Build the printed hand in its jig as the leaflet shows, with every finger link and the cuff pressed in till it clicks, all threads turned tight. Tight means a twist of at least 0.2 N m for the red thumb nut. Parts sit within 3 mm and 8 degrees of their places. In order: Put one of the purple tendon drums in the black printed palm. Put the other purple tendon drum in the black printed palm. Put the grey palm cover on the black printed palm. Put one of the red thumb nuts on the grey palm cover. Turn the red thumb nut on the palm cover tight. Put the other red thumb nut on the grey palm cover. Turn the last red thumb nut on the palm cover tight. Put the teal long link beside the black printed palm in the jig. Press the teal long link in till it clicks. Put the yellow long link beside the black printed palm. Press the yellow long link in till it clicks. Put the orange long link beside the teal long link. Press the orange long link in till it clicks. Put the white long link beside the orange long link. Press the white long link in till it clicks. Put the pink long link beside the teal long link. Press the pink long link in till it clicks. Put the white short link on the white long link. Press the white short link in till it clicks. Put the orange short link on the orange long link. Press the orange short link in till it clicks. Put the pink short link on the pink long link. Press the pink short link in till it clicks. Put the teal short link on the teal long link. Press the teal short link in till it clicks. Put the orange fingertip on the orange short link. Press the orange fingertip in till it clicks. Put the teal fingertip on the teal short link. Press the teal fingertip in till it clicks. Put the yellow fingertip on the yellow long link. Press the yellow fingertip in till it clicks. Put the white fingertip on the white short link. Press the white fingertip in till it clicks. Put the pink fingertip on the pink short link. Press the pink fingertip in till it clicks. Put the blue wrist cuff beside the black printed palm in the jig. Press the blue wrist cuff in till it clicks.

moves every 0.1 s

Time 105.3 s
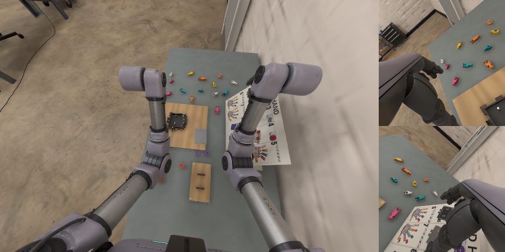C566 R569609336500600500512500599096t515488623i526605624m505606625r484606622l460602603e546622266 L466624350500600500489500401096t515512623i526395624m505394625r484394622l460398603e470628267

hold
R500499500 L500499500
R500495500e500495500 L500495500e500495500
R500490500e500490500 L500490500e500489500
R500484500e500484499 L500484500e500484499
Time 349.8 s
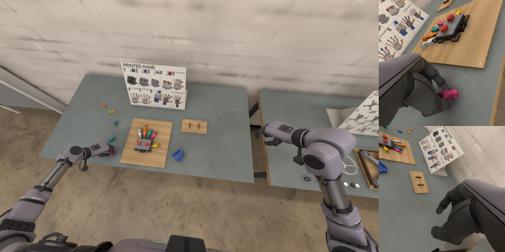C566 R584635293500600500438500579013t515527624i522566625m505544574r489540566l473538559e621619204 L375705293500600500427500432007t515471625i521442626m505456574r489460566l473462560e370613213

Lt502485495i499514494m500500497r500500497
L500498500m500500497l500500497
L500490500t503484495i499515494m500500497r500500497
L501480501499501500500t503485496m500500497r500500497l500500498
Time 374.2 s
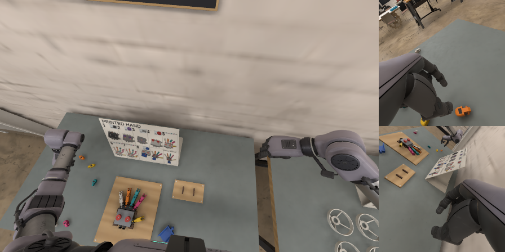C566 R584635276500600500402500521013t515527624i522566625m505544574r489540566l473538559e637588198 L328689280485598509531496595018t515476625i522430626m505457574r489460566l473463560e380622228

B519500501
B510500500
hold
hold
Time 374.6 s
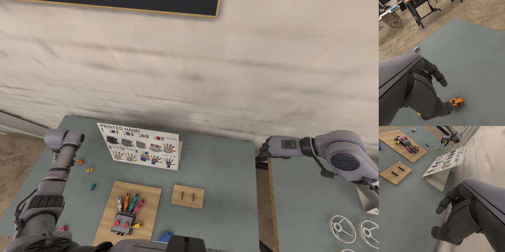C566 R584635276500600500402500521013t515527624i522566625m505544574r489540566l473538559e637588198 L328689280485598509531496595018t515476625i522430626m505457574r489460566l473463560e380622229

hold
hold
L500506500
L500514499
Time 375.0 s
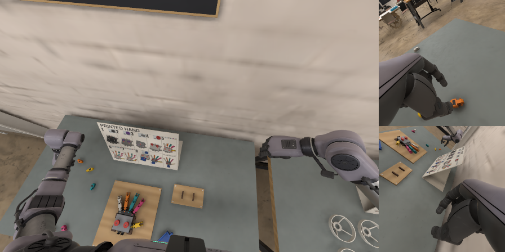C566 R584635276500600500402500521013t515527624i522566625m505544574r489540566l473538559e637588198 L328689280485598509531496595018t515476625i522430626m505457574r489460566l473463560e380623229

L501525499
L500531499
L501529499
L500523499t500498500i500502500
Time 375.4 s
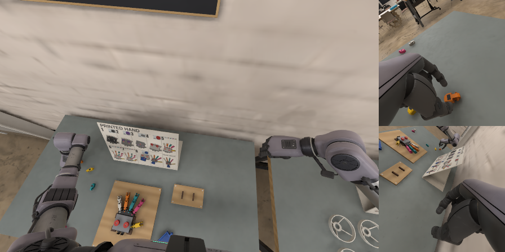C566 R584635276500600500402500521013t515527624i522566625m505544574r489540566l473538559e637588198 L328701279486599509531496595018t515476625i522430626m505457574r489460566l473463560e387628235

L500514500t500495500i499505500
L500508500
Lt500495500i499505500
Lt500495500i499505500
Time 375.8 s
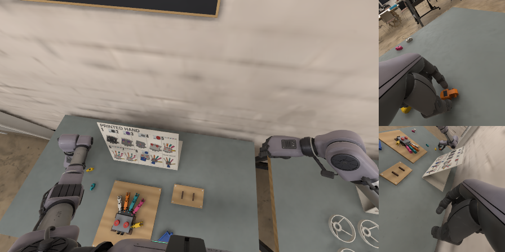C566 R584635276500600500402500521013t515527624i522566625m505544574r489540566l473538559e637588198 L328705279485599509531496595010t515471625i522435626m505457574r489460566l473463560e389629237

Lt500495500i499505500
Lt500495500i499505500
Lt500498499i500502499
Lt501493498i500507498m500500499r500500499l500500499
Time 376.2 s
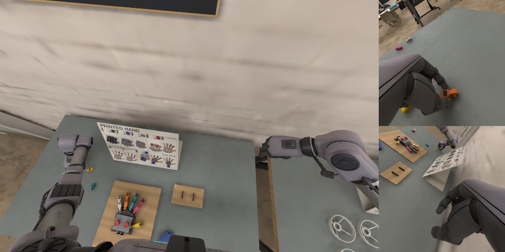C566 R584635276500600500402500521013t515527624i522566625m505544574r489540566l473538559e637588198 L328705279485598509531496595006t515468625i522439626m505457574r489460566l473463560e389629237

Lt501488496i499512495m500500497r500500497l500500497
L500499500t502485495i499514494
L500493500i499514495m500500497r500500497
L500485500m500500497r500500497l500500498
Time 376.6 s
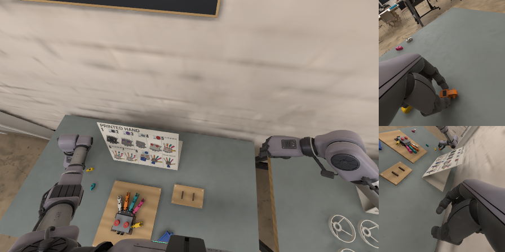C566 R584635276500600500402500521013t515527624i522566625m505544574r489540566l473538559e637588198 L328704279485598509531496595003t513467624i522440625m505457571r489460563l473463557e389629236

L499472500m500500497l500500498
L499464500m500500497r500500497l500500498
L499468500t504487496m500500497r500499497l500500498
L500478500
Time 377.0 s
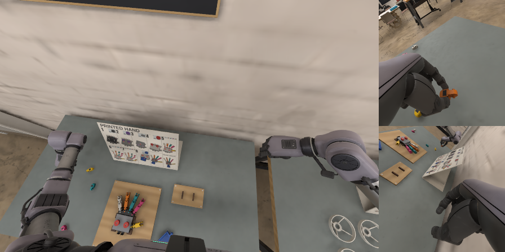C566 R584635276500600500402500521013t515527624i522566625m505544574r489540566l473538559e637588198 L328691279484598509531496595003t513466624i522440625m505457567r489459559l473463554e381624229

L501489500i499515494m500500497r500499497l500499498
hold
hold
Li499514495m500499498r500499499l500499499
